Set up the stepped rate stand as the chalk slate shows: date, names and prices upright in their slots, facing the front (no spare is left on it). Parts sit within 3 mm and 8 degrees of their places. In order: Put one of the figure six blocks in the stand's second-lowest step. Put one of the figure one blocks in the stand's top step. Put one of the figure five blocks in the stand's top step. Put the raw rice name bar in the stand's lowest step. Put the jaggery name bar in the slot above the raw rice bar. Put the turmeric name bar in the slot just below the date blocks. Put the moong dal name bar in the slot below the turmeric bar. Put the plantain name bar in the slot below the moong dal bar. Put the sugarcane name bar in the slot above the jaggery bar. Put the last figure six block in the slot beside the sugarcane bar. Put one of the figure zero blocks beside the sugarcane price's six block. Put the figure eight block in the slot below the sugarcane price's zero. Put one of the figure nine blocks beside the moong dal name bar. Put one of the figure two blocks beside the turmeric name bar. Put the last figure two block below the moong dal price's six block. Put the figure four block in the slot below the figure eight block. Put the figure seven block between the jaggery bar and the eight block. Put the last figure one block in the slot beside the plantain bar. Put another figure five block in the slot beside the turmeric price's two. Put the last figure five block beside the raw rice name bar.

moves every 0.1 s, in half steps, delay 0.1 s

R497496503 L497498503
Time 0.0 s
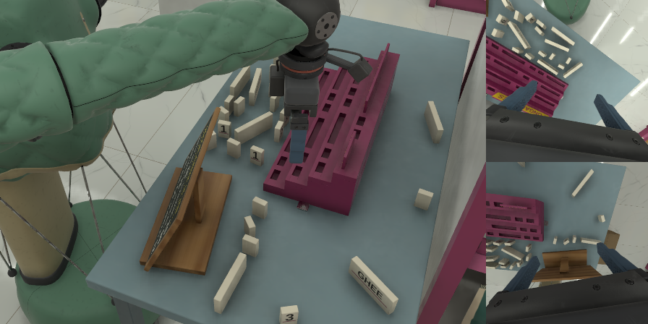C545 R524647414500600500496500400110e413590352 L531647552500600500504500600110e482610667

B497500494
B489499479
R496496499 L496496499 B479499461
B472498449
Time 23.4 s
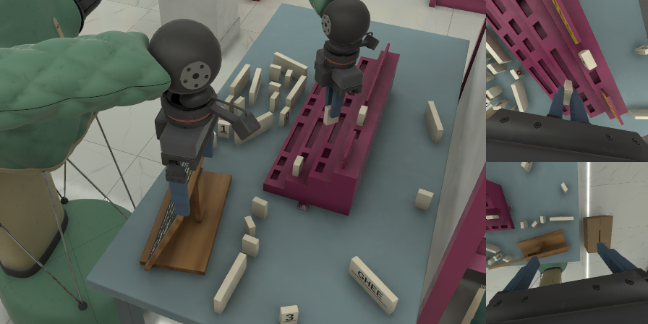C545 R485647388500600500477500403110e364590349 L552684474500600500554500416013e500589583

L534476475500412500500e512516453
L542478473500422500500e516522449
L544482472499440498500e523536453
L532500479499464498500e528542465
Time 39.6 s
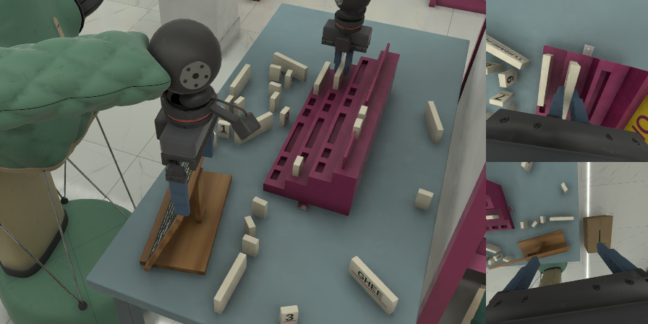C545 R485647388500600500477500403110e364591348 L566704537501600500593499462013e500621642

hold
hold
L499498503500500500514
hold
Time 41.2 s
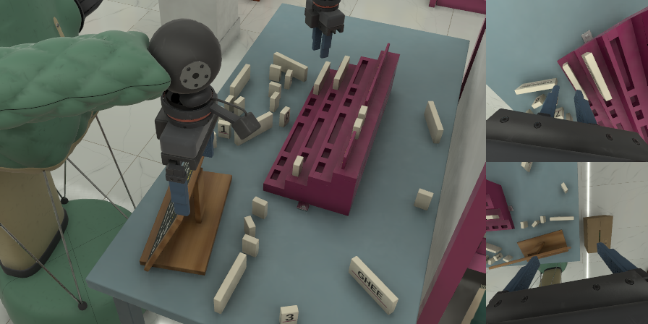C545 R486647388500600500477500403110e364591349 L550696549500600500525500403030e489625660

L450510534500600500500e482532536
L452510536500600500500e480532537
L453516538500594500500e478532537
L451520539500582500500
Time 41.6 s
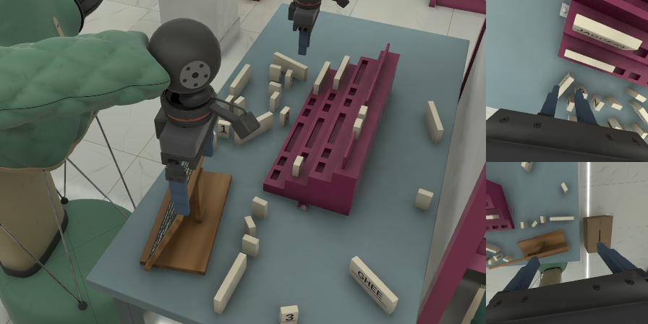C545 R485647388500600500477500403110e364591349 L540699557500600500456500410030e483631669

L459526529500558500500
L475530517500528500500
L488526507501510502500
hold
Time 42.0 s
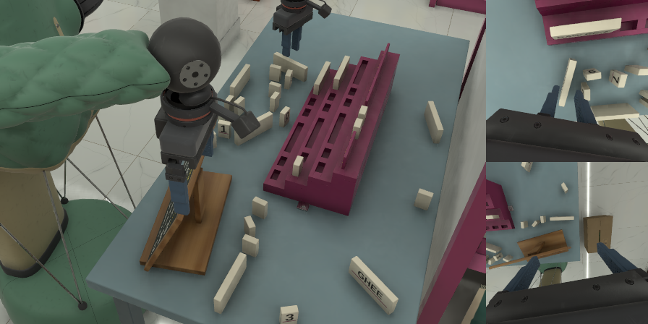C545 R485647388500600500477500403110e365591349 L535705561500600500433500426030e480636674

hold
hold
hold
L500510500
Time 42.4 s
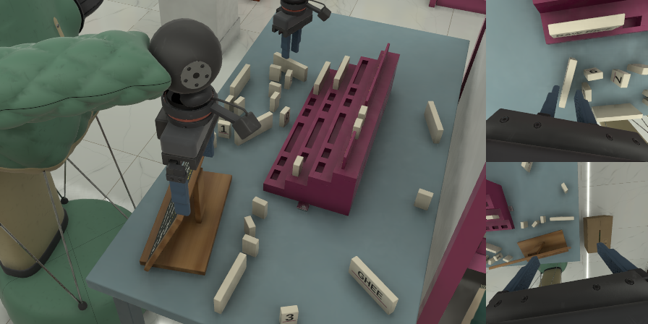C545 R485647388500600500477500403110e365591349 L534705561500600500433500426030e480636674

L503524501
L503536501
L500538500e512508493
L498532501
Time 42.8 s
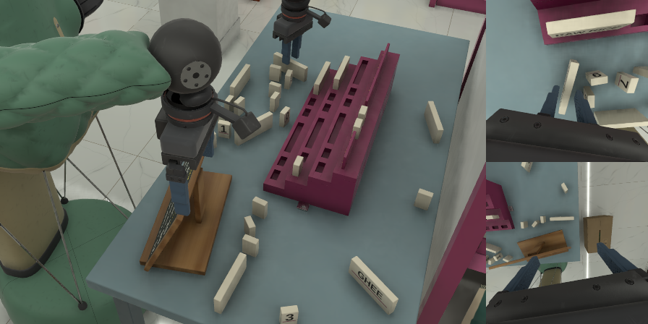C545 R486647388500600500477500403110e365591349 L535712561500600500433500426030e481638673

L498524501499500498470
L498512501
L498502501500500500500
hold
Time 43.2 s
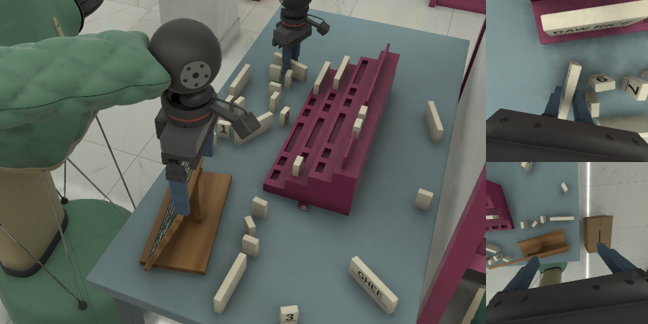C545 R485647388500600500477500403110e364591349 L535715561500600500433500426013e481639674

hold
L497498499
L497494499
L498472501
L501444497
L503418477500494500500e513466476
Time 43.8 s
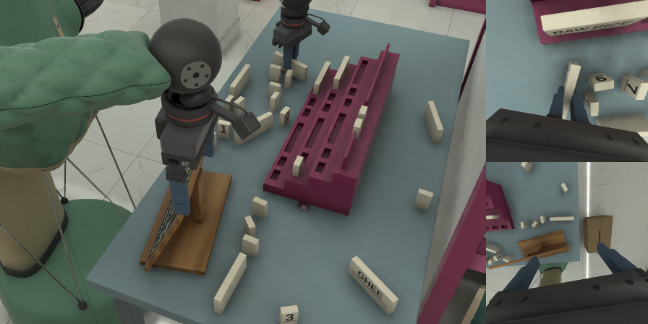C545 R486647388500600500477500403110e365590349 L535712561500600500433500426013e481638674

L508408451500484500500e528446453
L518424422500464500500
L524454400500442500500
L526474391500426500500
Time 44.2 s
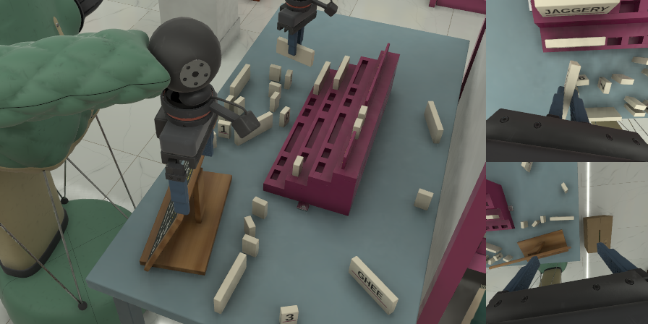C545 R485646388500600500477500403110e365590349 L538696549500600500448500415013e489627661

L525482397500418500500e558454398
L522482401499416498500e551454398
L522480403499416498500e545458396
L522482403500414500500e544464395
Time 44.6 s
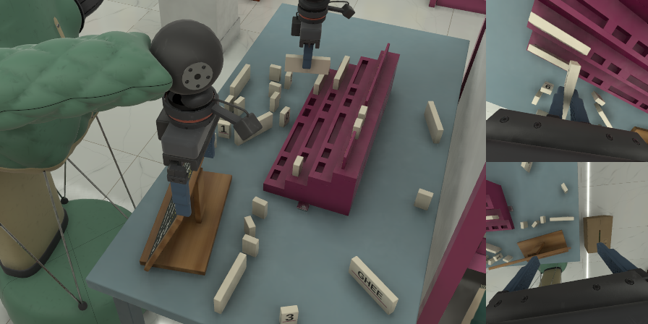C545 R486647388500600500477500403110e364591349 L544693527500600500503500400013e498617641

L523484402500416500500e539466393
L524484400499414498500e536466388
L523484402499416498500e530470389
L523480402499418498500e526472387
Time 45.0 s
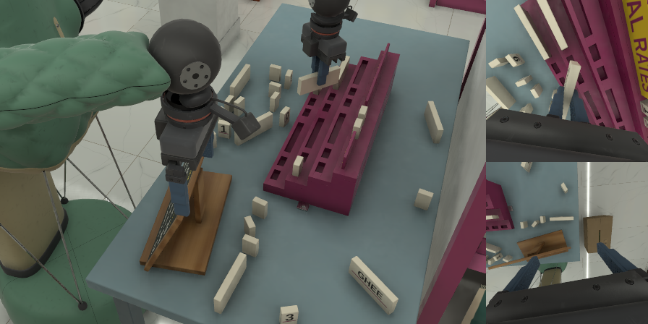C545 R485647387500600500477500403110e364590349 L549690506500600500560500420013e505609620

L524482400498422501500e523476382
L522486401497438499500
L521494411499460498500
L514510445499482498500
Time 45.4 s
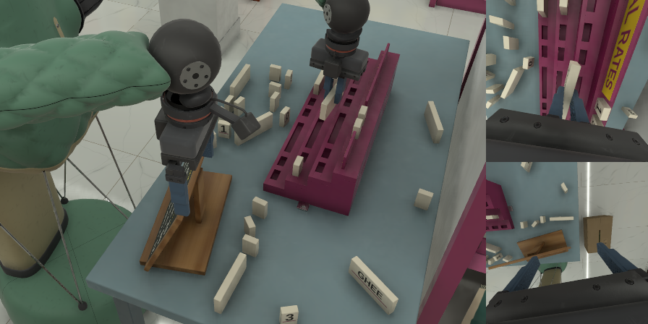C545 R485647387500600500477500403110e364590349 L554688485500600500591500458013e508604598

L506522475500494500500
L502518496
hold
hold
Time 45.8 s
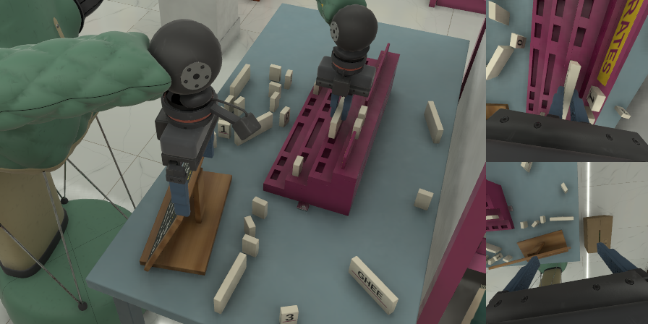C545 R486647388500600500477500403110e364590349 L556691479500600500593500463013e509606594

hold
L497500499
L497506499
L498516501
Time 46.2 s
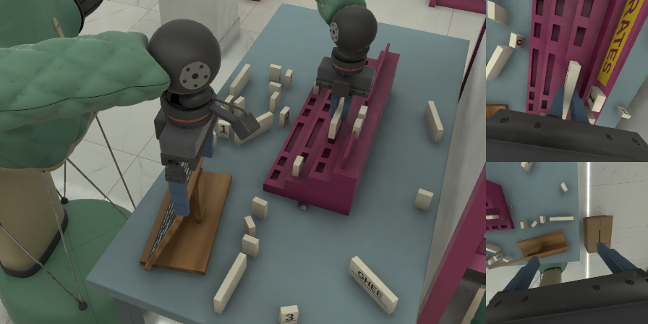C545 R485647387500600500477500403110e364590349 L555692479500600500593500463013e510606593

L499522503
L499520503
L497516502
hold
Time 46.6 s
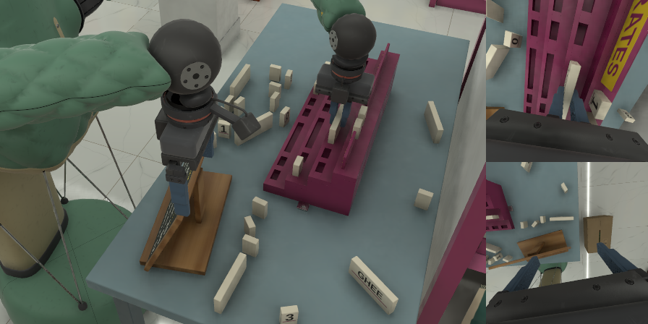C545 R485647388500600500477500403110e364590349 L556696479500600500593500463013e511608593

hold
hold
L499498503500500500514
hold
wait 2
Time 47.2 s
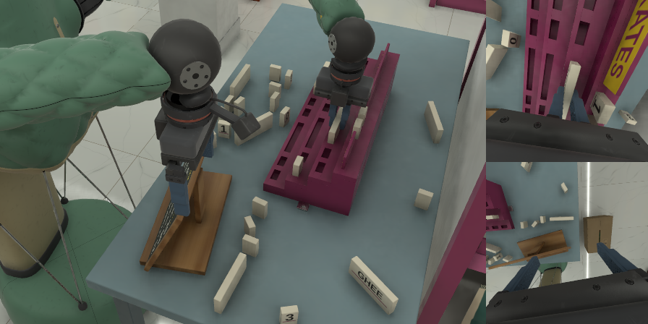C545 R485647388500600500477500403110e364590349 L555697479500600500593500463013e511608593

hold
hold
L498484501
L498464501
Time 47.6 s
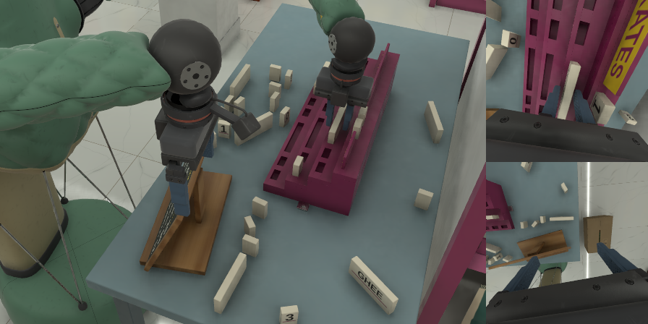C545 R485647388500600500477500403110e364590349 L556697479500600501593500463027e511608593

L485446506
L464438517500504500500
L437454528500514500503
L411492539498526501500
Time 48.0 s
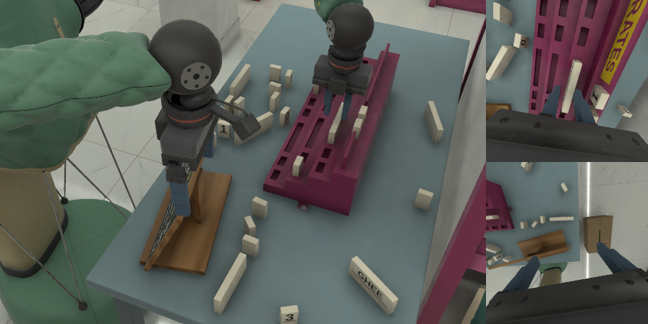C545 R485647387500600500477500403110e364590349 L551687480500600500592500461027e507603598

L396522543498536501500e491502547
L389532545500540500500e493506546
L388530543500540500500e495510543
L392530541500540500500e497514539
